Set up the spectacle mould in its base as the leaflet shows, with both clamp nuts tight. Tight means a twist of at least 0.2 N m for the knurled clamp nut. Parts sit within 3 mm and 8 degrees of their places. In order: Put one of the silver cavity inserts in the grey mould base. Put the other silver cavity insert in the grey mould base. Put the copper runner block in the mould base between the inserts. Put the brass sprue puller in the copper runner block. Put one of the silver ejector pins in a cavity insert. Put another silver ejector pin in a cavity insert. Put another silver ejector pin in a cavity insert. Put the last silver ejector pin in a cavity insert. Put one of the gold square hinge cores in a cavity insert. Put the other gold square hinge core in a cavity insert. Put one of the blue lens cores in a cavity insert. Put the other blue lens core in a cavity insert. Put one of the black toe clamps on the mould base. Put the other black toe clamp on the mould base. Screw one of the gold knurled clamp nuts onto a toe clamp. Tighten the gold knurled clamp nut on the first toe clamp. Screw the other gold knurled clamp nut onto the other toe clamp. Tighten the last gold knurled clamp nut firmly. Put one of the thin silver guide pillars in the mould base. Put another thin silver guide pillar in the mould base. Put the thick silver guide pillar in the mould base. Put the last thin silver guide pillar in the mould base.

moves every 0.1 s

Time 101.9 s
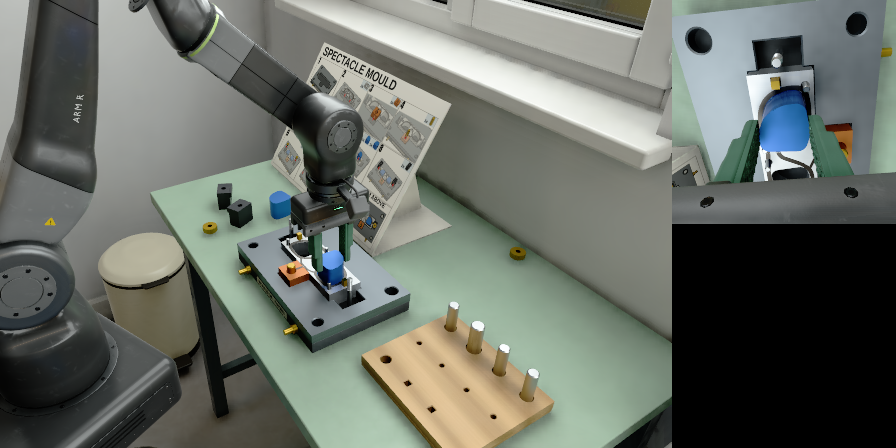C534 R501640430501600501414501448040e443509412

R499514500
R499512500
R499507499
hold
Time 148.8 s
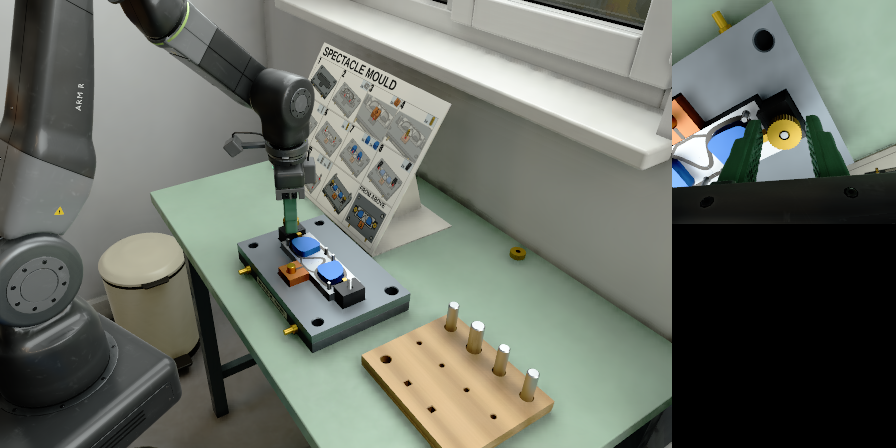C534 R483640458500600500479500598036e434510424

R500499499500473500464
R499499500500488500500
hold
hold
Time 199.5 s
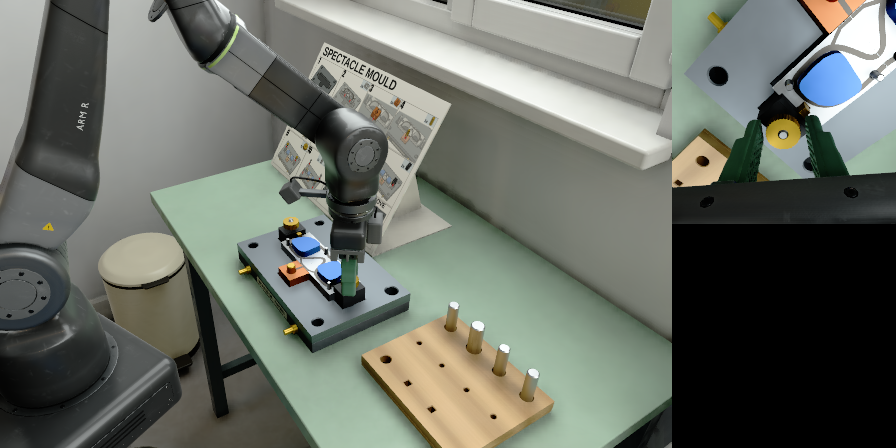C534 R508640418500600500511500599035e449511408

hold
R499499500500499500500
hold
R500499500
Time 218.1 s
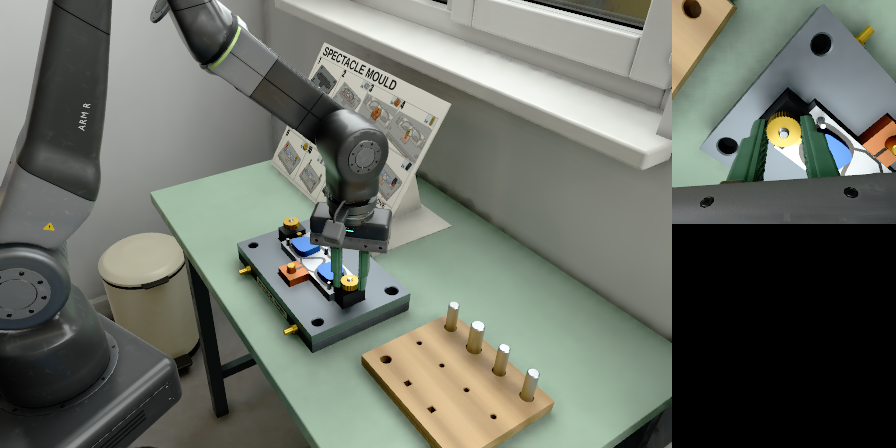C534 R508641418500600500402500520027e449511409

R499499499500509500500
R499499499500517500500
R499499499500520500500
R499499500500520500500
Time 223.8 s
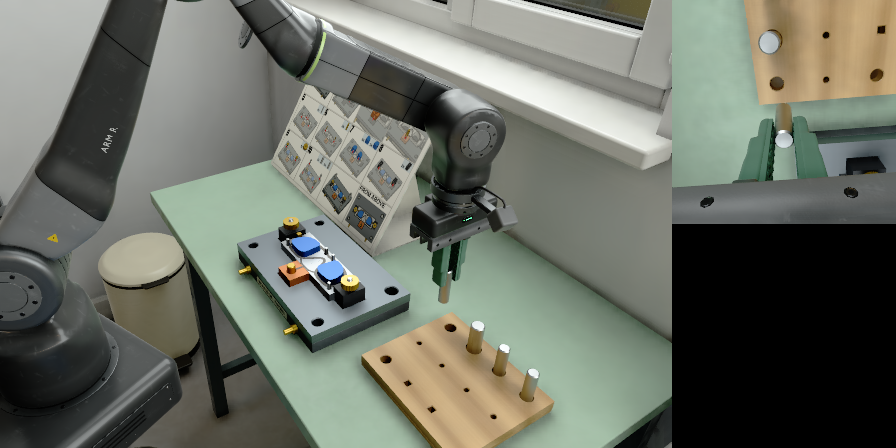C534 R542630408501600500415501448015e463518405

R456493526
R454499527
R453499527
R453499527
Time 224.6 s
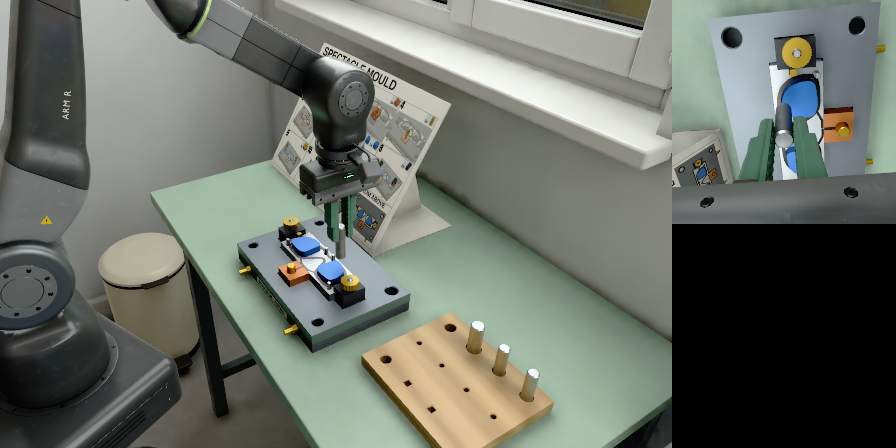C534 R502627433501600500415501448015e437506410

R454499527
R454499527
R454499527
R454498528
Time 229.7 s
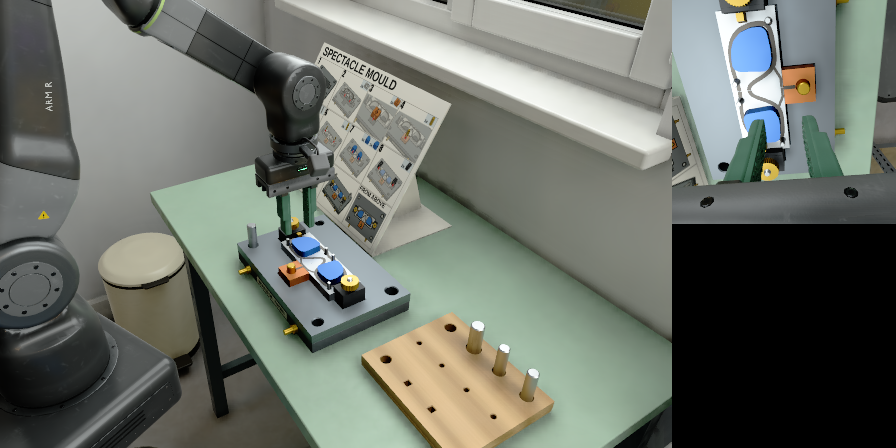C534 R487627438500600500414500448030e428504408

R545498466
R545499466
R545499466
R545499466
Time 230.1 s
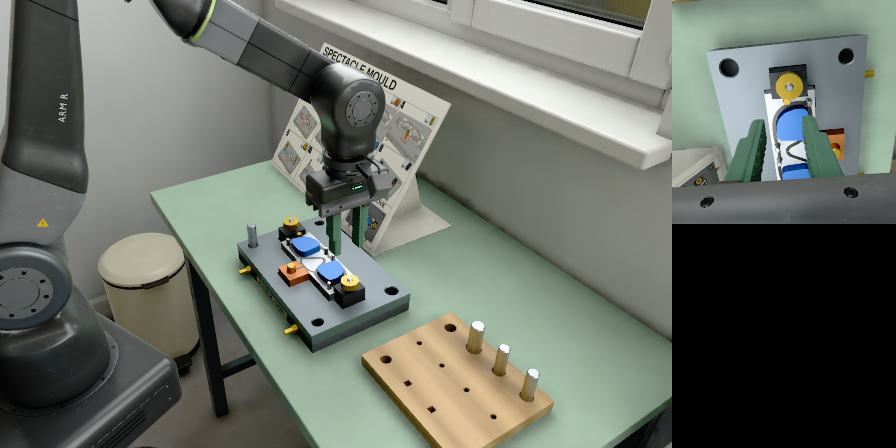C534 R509627422500600500414500448030e439507406

R545499466
R545499467
R545498467
R545498467
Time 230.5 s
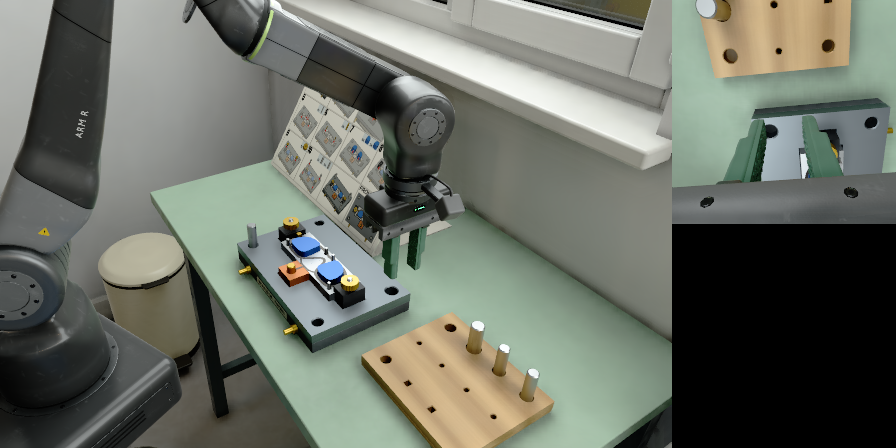C534 R529626407500600500414500448030e452512403

R544498466500499499500
R544498467
R544498467
R543499468
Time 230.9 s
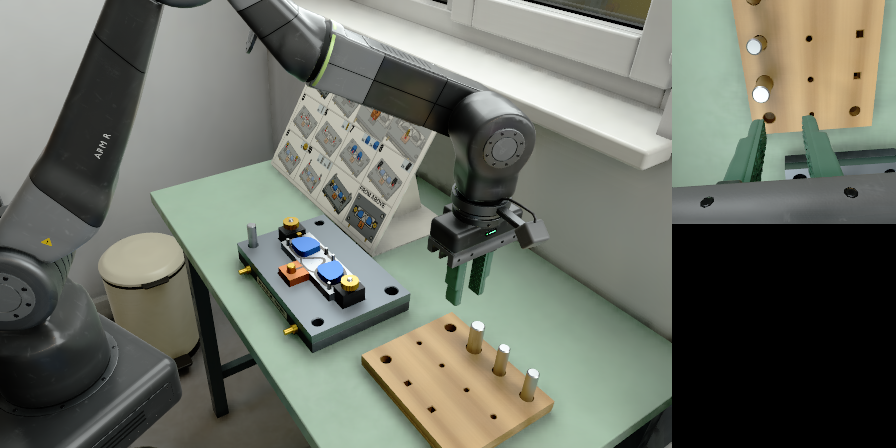C534 R548626393500600501415500448030e466519398

R538506470
R531514476
R518518486
R505517495
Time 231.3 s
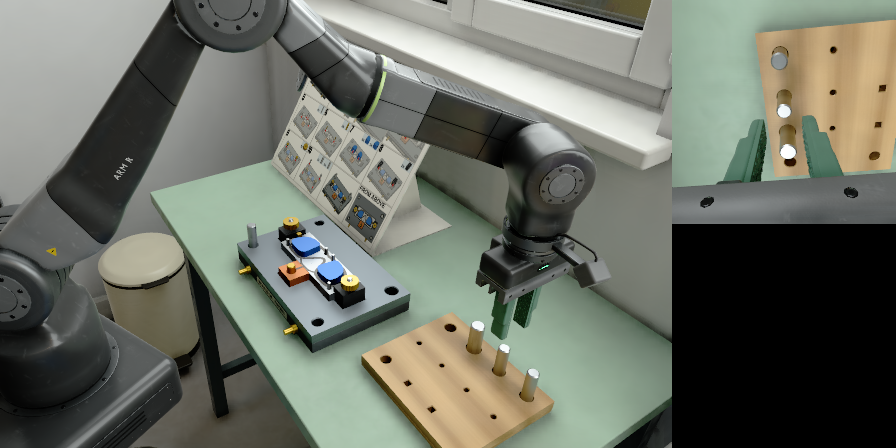C534 R559632384500600500415500448030e478528394

R499510500
hold
R499500500500500500500
hold
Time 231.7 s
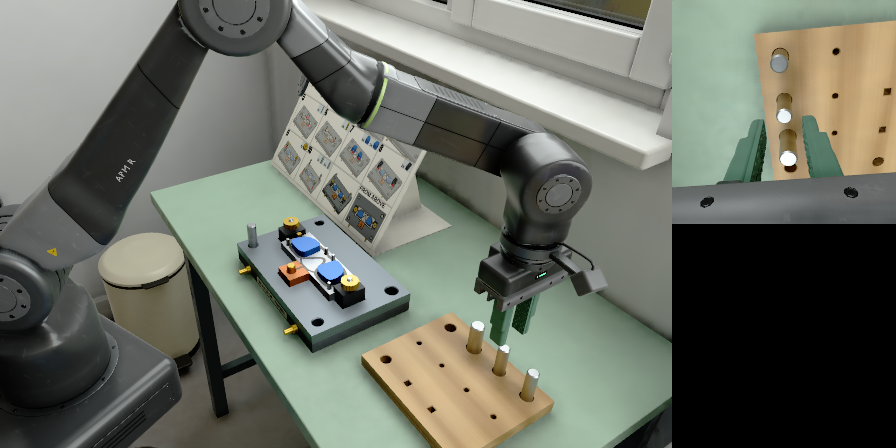C534 R559634385500600500415500448030e479529394

R499500500
R498505500
R498512501
R499520501
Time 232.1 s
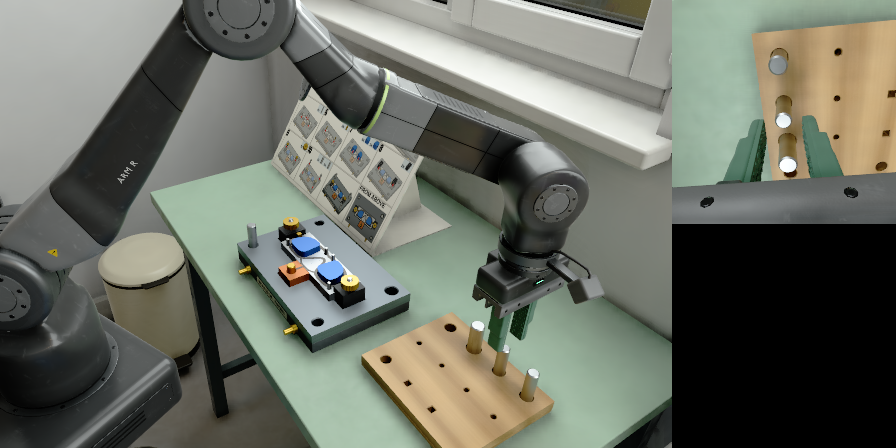C534 R559637385500600500415500448030e480530394

R499525500
R499520500
R498510500
R498503500
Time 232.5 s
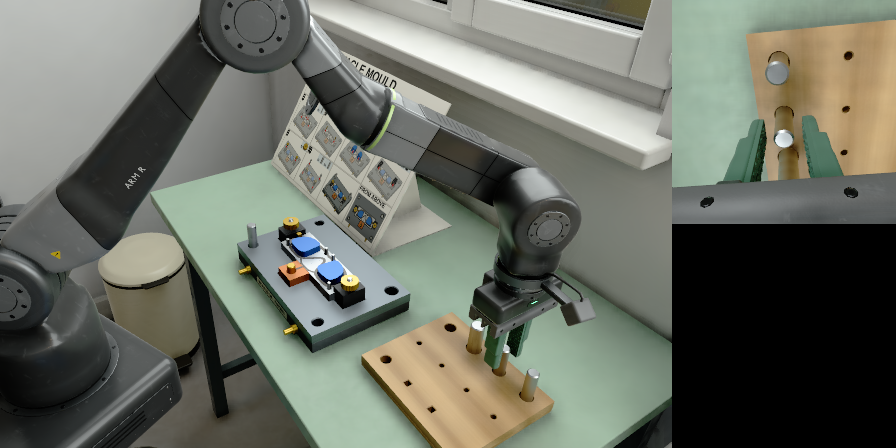C534 R559645385500600500415500448030e483533395

hold
hold
R499499500500500500470
hold
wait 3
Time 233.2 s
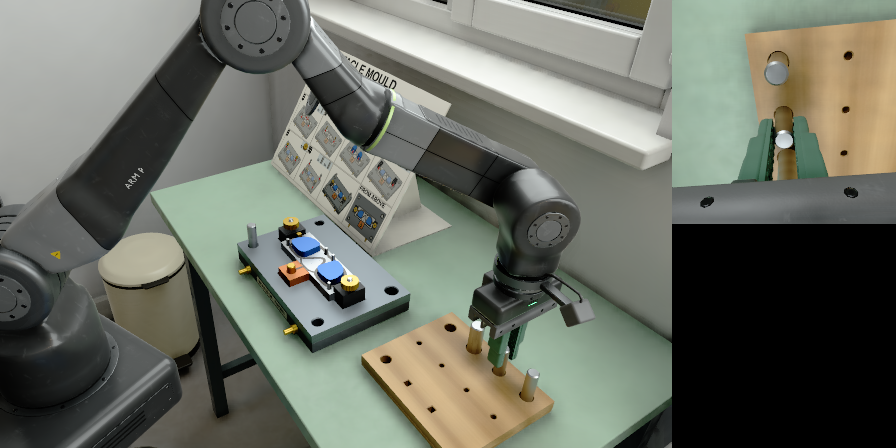C534 R559645385500600500415500448015e483534395

hold
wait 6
R498491500
R498482500
R499470500
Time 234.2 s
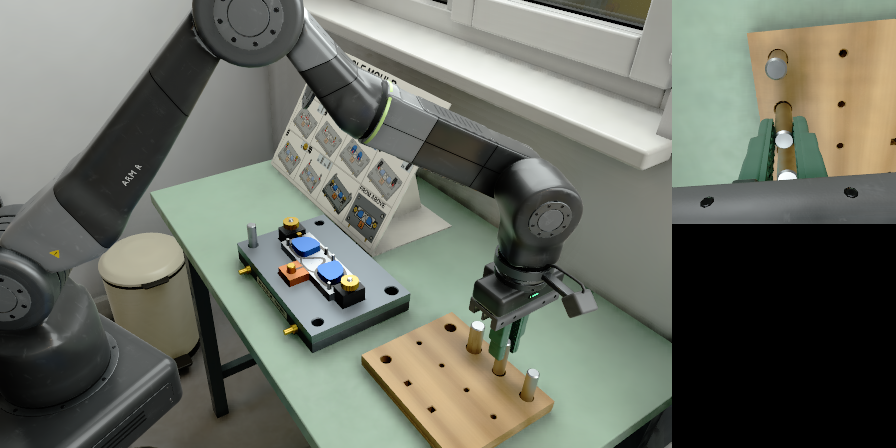C534 R559640385500600500415500448015e481532395

R498462501
R492457509
R485459519
R476474532
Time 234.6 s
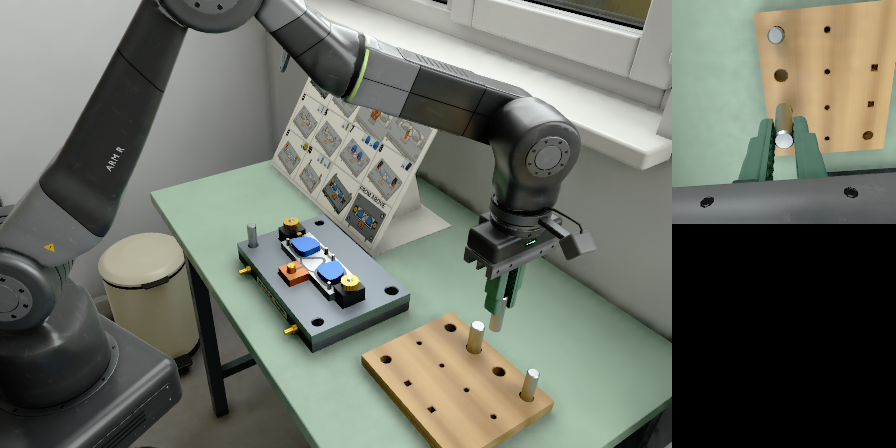C534 R556625389500600500415500448015e473524396

R469491540
R466501544
R466502545
R466501545
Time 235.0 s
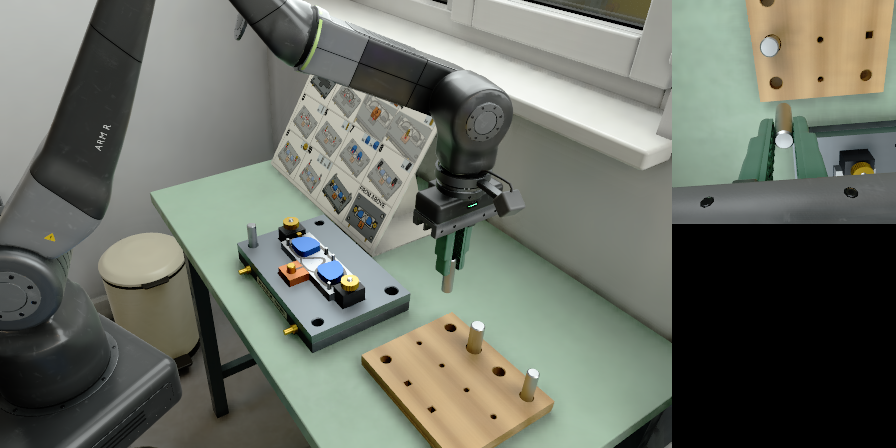C534 R543624407500600500415500448015e463518403

R466501545
R466501544
R465501544
R466501545
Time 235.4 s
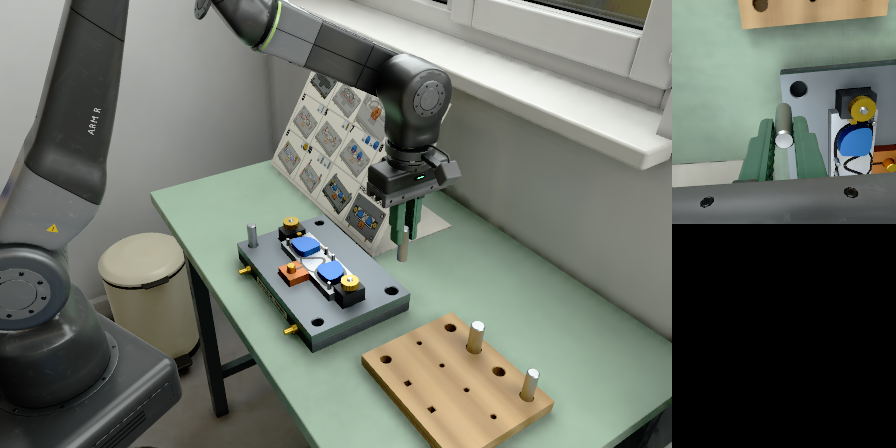C534 R528625426500600500415500448015e453514410

R466501545
R466501545
R465501544
R466501544
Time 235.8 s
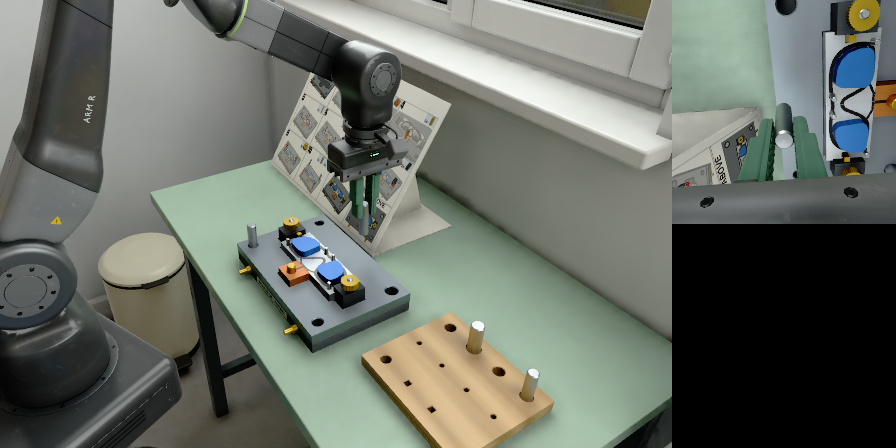C534 R514626446500600500415500448015e445512417

R466501544
R466501545
R467503544
R470510538
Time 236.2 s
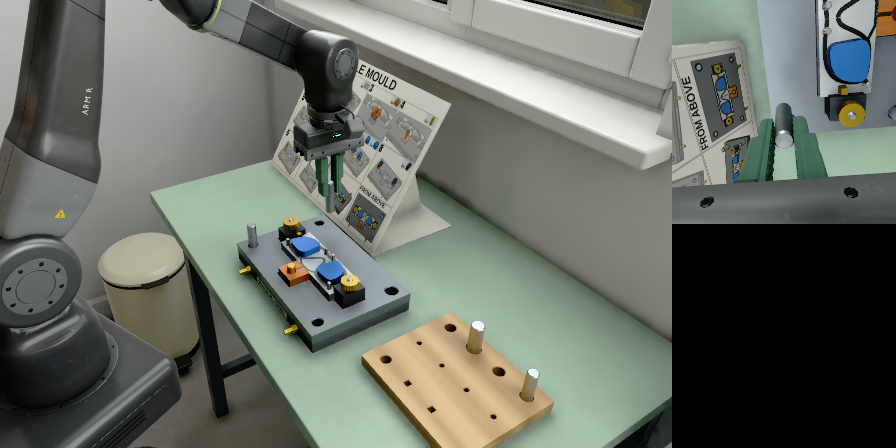C534 R498627467500600500415500448015e439511424

R476517531
R486520517
R495519505
R500511499
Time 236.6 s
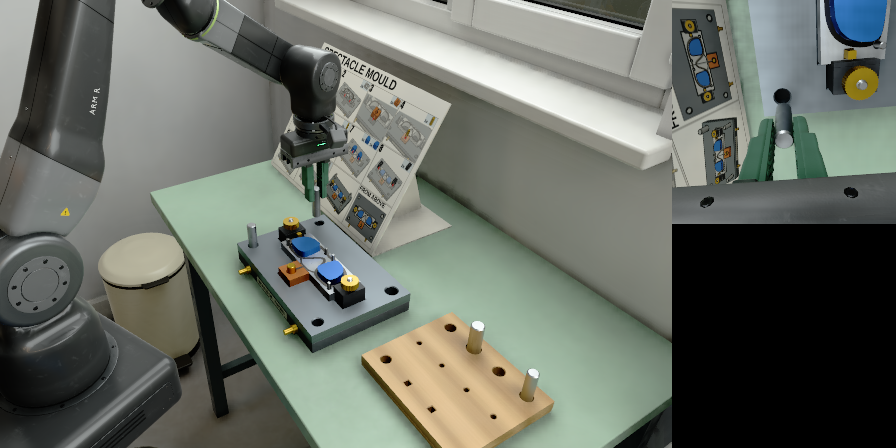C534 R493636473500600500415500448015e439514431

R500503499
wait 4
R500499499
hold
hold
hold
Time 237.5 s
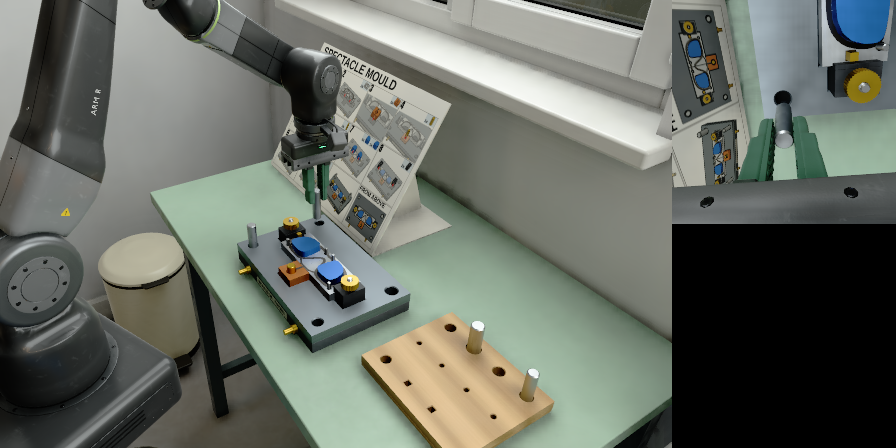C534 R494636473500600500415500448015e439515431

R501500497
R503502494500500501500
R503503494
R502503496
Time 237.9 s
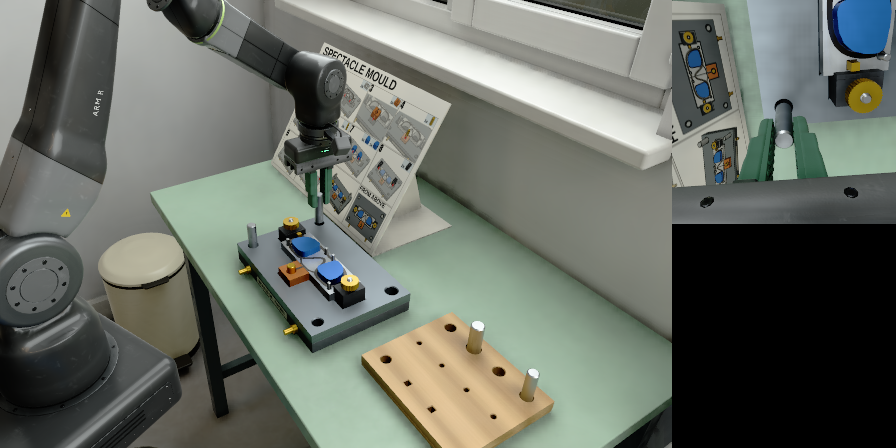C534 R495637471499600500415499448015e440515431

R500504498
R500507499
R499509500
R499510499
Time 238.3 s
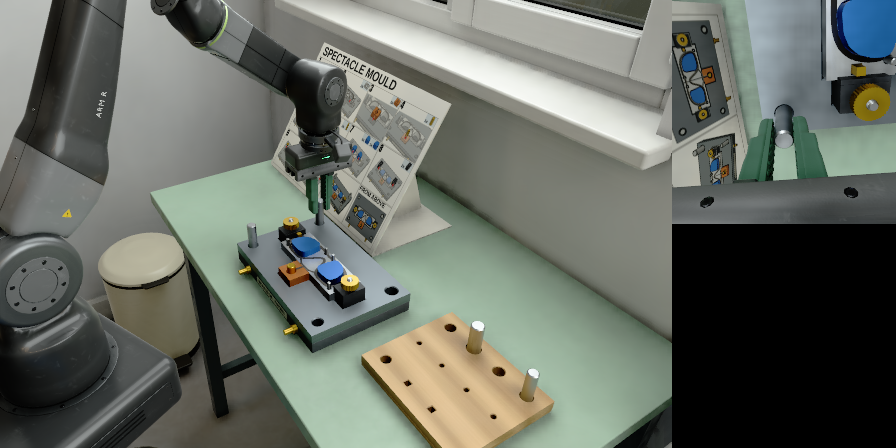C534 R495640471499600500415499448015e442516433

R499506499
hold
hold
R500500499500500500514
R500500499500500500508
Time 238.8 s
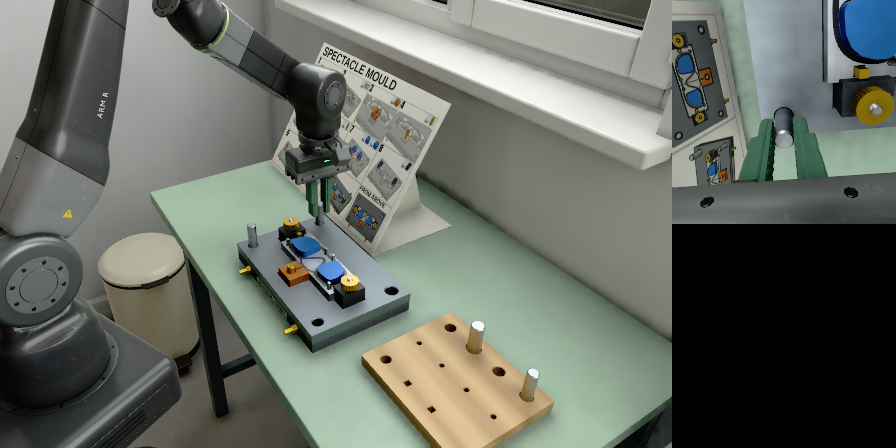C534 R495641471499600500415499448015e442517433

hold
hold
R499499500
hold
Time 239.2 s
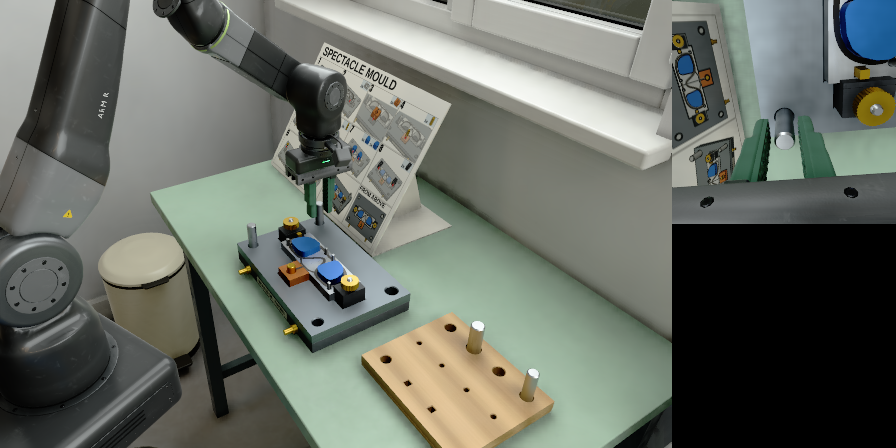C534 R495642471499600500415499448023e443517433

hold
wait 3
R499493499
R499485499
R500476499
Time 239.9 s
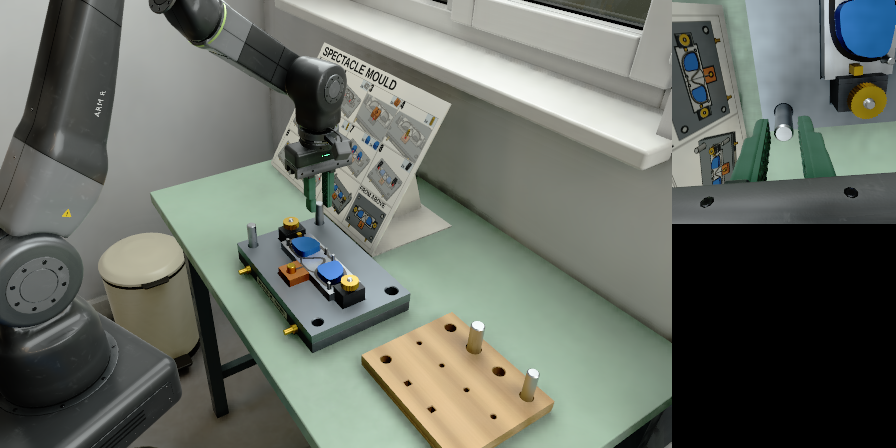C534 R495638471499600500415499448023e441516432

R502472497500500500511
R510474486
R520480473
R527488463
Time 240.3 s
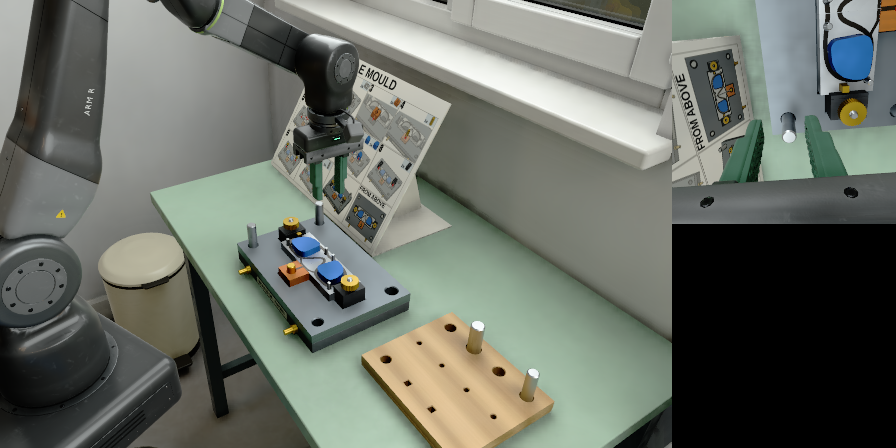C534 R501628464499600500415499448034e440512425

R530495459
R531498458
R531498458
R531498458
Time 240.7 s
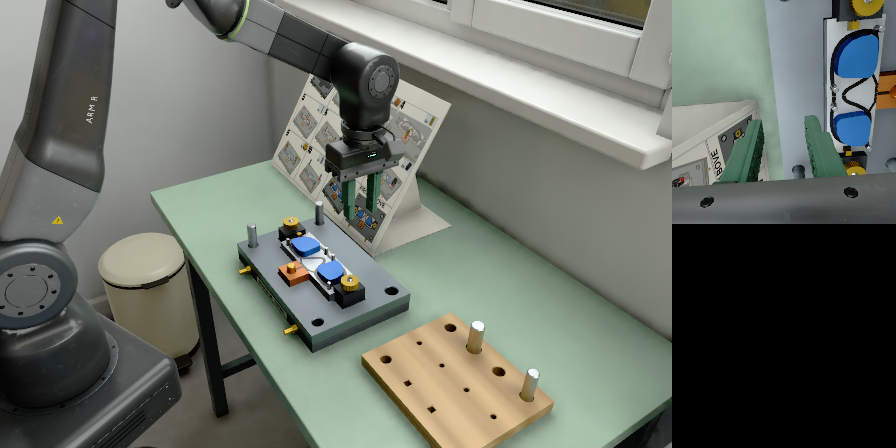C534 R515627446499600501415499448034e446512418

R531498457
R531498457
R531497457
R531497458
